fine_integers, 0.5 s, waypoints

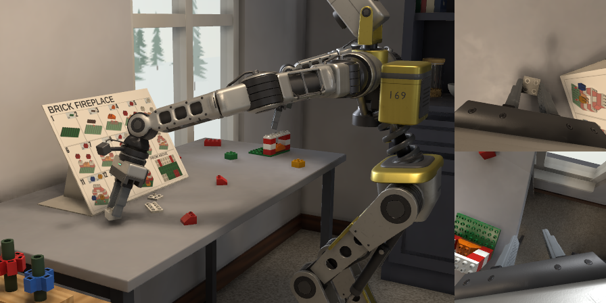R 494 -348 72, 21 10 -97, 43 -90 0, 50. L 445 675 33, 20 31 -93, 84 -55 0, 30. Base. Camera -439 1731 479, 47 -86 -22, -88 -48 0
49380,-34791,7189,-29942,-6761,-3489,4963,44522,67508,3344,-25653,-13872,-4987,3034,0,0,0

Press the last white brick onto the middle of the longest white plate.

49365,-34804,7195,-29940,-6760,-3494,4963,44245,57163,7675,-26953,-11919,-5170,2063,4,2,1
